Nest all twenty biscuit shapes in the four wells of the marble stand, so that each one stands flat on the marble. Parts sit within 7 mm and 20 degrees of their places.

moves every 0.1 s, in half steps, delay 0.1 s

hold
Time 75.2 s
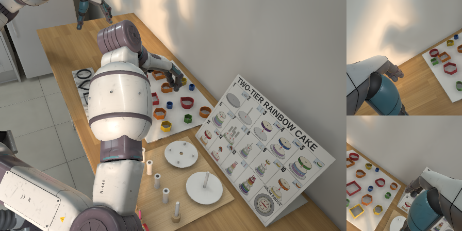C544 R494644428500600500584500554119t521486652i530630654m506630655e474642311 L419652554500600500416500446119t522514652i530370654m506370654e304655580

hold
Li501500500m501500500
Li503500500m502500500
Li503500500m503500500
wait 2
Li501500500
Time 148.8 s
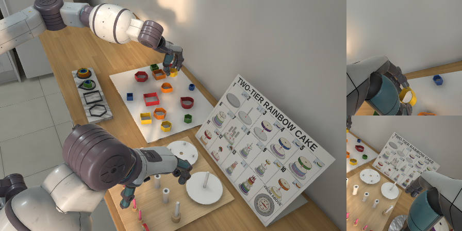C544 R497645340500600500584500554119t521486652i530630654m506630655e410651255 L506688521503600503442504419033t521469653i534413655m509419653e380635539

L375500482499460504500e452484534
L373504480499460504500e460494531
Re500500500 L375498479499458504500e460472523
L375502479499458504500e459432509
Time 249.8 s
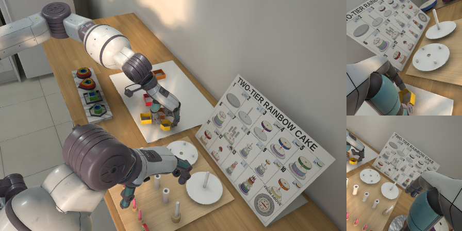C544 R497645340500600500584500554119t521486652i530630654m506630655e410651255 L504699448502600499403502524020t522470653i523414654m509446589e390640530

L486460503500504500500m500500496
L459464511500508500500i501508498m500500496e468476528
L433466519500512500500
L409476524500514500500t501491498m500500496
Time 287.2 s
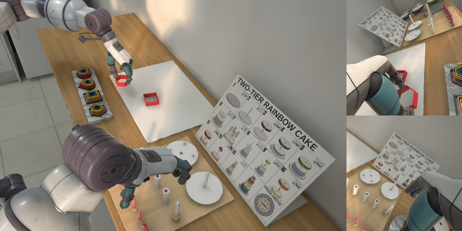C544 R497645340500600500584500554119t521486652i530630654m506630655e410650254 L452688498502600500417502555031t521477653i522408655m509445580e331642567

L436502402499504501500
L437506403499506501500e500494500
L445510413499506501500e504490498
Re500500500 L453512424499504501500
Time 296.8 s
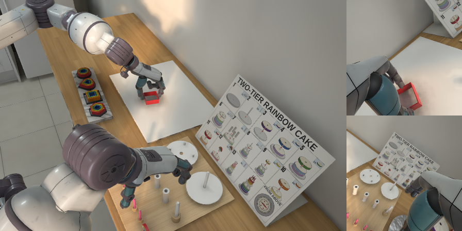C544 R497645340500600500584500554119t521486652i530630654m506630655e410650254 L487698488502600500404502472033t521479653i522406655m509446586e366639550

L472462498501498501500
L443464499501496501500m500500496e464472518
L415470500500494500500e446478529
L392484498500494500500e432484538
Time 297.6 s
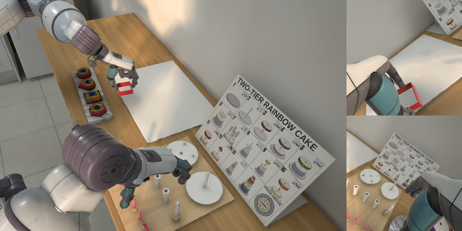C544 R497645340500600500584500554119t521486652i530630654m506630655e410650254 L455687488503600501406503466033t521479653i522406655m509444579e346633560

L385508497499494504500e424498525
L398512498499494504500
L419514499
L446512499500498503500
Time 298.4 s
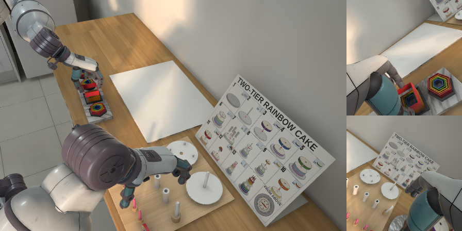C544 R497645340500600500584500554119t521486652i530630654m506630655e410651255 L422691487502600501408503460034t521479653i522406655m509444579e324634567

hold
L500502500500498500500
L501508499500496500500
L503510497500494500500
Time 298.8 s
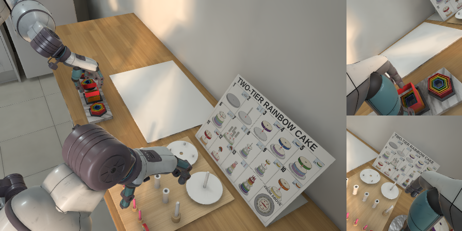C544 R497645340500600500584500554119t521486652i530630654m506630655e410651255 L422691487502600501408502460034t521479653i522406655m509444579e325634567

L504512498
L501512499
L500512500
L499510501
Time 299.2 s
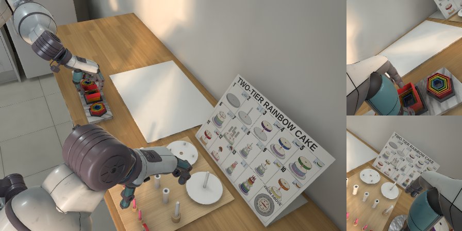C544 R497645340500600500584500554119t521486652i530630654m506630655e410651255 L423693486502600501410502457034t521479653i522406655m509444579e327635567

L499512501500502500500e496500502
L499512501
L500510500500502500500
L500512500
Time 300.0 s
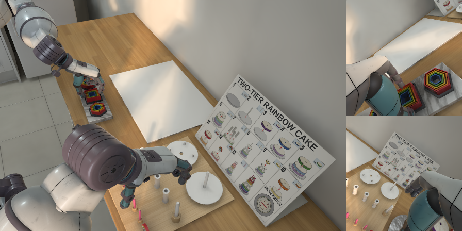C544 R497645340500600500584500554119t521486652i530630654m506630655e410650254 L423698487502600501409502459034t521479653i522406655m509444579e326637567

L501508499
L500500500
hold
hold
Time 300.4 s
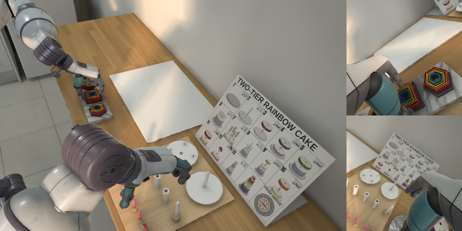C544 R497645340500600500584500554119t521486652i530630654m506630655e410650254 L423699487502600501409502459034t521479653i521405655m509444579e326638567

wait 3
L501502499t501494499i501506499
Lt500498500i500502500
L500502500t500501500i500499500
hold
Lt500501500i500499500
Li500499500
Lt500504500i500496500
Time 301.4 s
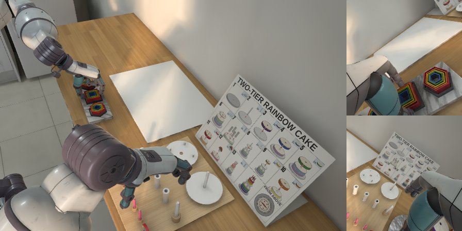C544 R497645340500600500584500554119t521486652i530630654m506630655e410650254 L423699487502600501409502459037t521481653i521403655m509444579e326638567

L500496500t500506500i500494500m500501505
L500480500t500505500i500496500m500500507
L500462500t500502500m500500507
L500450500m500500507
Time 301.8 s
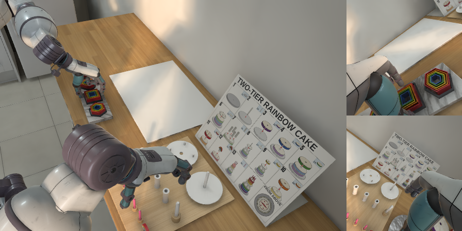C544 R497645340500600500584500554119t521486652i530630654m506630655e410650254 L423698487502600501409502459044t521486653i521398655m509445583e326637567

L501440499499500501500m500501506e497466494
L503418497m500501505e498452490
L505400491499500501500e500442489
L509402481e516446482
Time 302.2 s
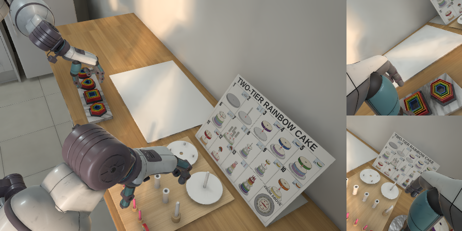C544 R497645340500600500584500554119t521486652i530630654m506630655e410650254 L423681486501600501409501459044t521486653i521398655m509446592e325630566

L516414471500500503500m500500501e532450480
L517452464e540462480
L517486467e538476483
L511502480e525492491
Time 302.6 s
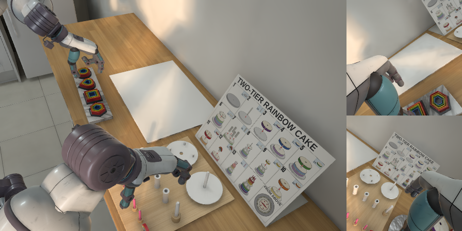C544 R497645340500600500584500554119t521486652i530630654m506630655e410650254 L426666480500600500409500459044t521486653i521398655m509446593e331619562

L503500494
hold
hold
hold
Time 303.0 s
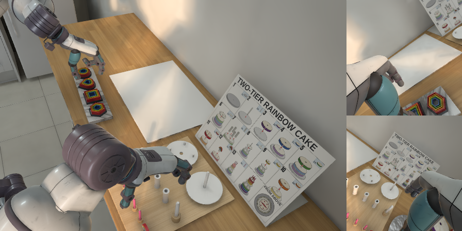C544 R497645340500600500584500554119t521486652i530630654m506630655e410650254 L426667478500600500409500459044t521486653i521398655m509446593e334618561

hold
hold
hold
hold
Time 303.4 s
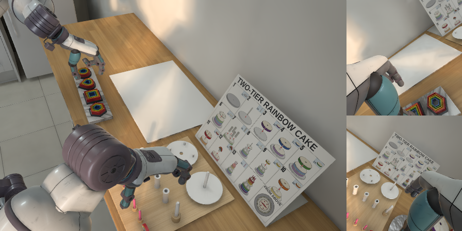C544 R497645340500600500584500554119t521486652i530630654m506630655e410650254 L427667478500600500409500459044t521486653i521398655m509446593e334618561

hold
hold
hold
hold
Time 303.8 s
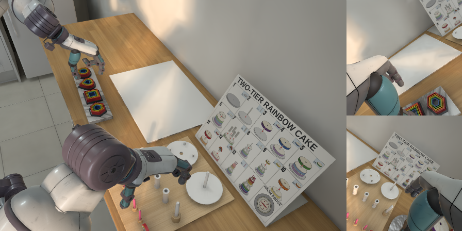C544 R497645340500600500584500554119t521486652i530630654m506630655e410650254 L427667478500600500409500459044t521486653i521398655m509446593e334618561

hold
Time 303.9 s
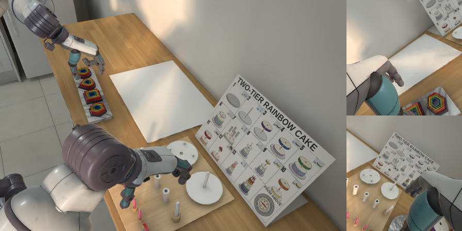C544 R497645340500600500584500554119t521486652i530630654m506630655e410650254 L427667478500600500409500459044t521486653i521398655m509446593e334618561

hold
hold
hold
hold
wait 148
done
